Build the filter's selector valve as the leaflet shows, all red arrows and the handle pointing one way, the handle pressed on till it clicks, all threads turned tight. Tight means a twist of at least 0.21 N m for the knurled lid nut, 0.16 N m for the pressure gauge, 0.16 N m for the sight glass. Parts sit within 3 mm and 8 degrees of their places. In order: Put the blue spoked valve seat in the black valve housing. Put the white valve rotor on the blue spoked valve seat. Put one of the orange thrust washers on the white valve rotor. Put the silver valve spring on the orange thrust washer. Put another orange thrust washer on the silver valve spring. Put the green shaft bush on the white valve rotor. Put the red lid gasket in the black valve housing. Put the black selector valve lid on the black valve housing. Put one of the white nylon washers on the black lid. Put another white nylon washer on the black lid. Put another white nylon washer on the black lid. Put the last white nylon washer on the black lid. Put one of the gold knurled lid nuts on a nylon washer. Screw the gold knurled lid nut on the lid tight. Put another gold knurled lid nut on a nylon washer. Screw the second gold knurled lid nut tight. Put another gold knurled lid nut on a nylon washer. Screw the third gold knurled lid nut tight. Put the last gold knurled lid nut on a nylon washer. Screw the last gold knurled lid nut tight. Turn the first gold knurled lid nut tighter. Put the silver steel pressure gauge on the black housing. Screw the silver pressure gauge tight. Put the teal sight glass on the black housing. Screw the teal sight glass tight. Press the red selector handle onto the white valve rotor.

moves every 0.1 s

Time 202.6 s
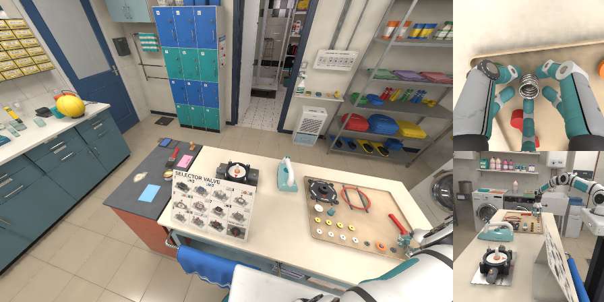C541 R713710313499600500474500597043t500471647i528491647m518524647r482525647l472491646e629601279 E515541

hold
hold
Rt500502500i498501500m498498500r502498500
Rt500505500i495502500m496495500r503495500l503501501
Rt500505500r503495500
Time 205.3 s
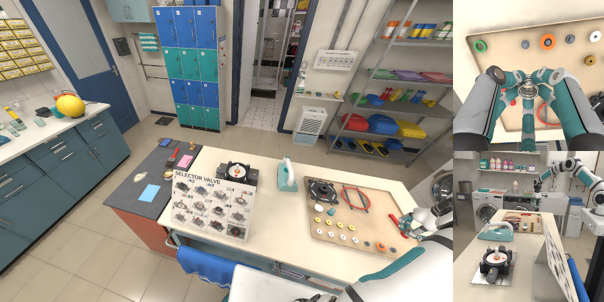C541 R695679324500600500474500597025t500479647i519494647m512516647r487517647l480494647e614572280 E515541

R452484526
R452488527
R451491527i484506491m488486490l516504491
R451492527
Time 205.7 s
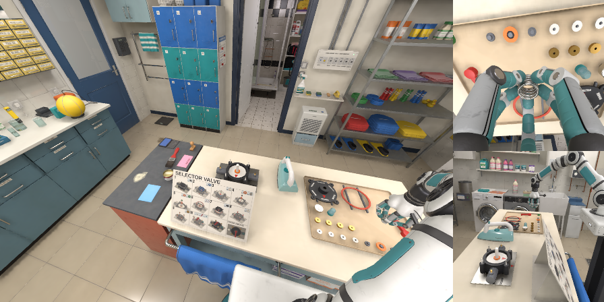C541 R675674335500600500474500597025t500479647i519494647m512516647r487517647l480494647e602562283 E515541

R451492526
R451492526
R451493527
R451493527
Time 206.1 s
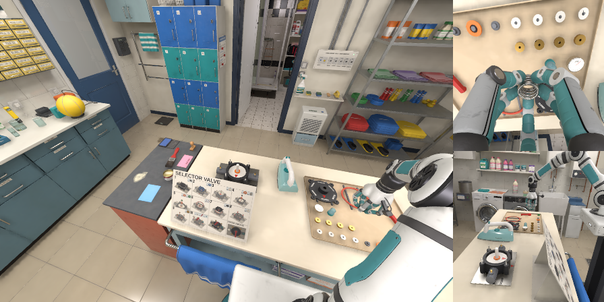C541 R656671345500600500474500597025t500479647i519494647m512516647r487517647l480493647e591555286 E515541

R451494527
R451494527
R451494527
R451494526500499501500
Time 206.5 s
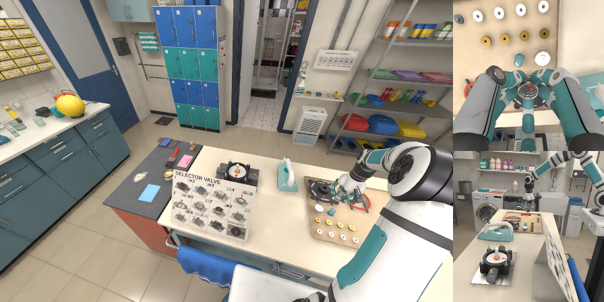C541 R633669359500600499474501597025t500479647i519494647m512516647r487517647l480493647e582552289 E515541

R452495526
R452495527
R452495527
R452496527
